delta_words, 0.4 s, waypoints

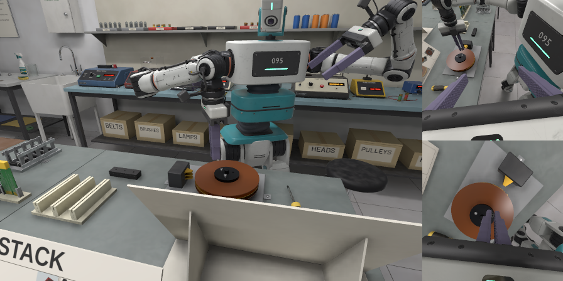R 10 340 646, 4 100 -1, -22 1 98, 8. L 359 109 811, -75 66 11, 4 -11 99, 128. Base. Camera 463, 0 41 91, 100 1 0

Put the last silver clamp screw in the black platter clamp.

R right 55 down 27 near 17 ccw 3 tipleft 2 close 8 L right 0 B500500500
